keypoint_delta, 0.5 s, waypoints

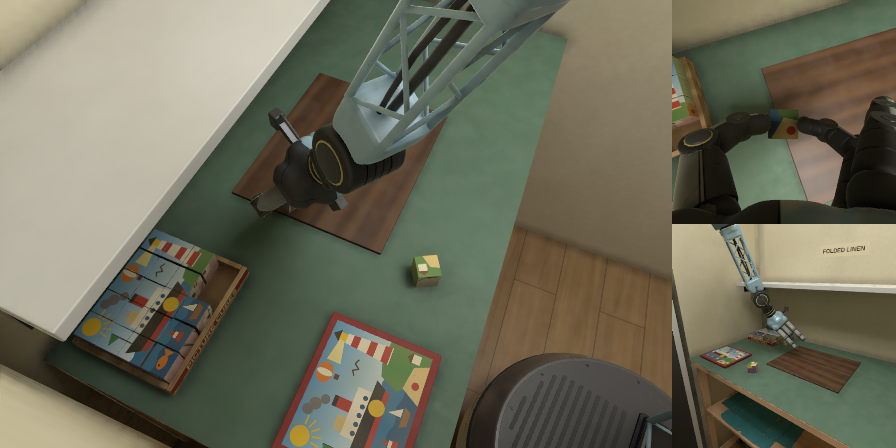R -74 639 485, -38 82 44, 74 -2 68, 32, tips 0 -29 158, 30 115 165, 0 26 160, -30 111 168. Camera 738, 1 84 54, 100 -1 0

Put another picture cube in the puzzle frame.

R407502368486499452451500467t500501499i500502498m500498499r500500499
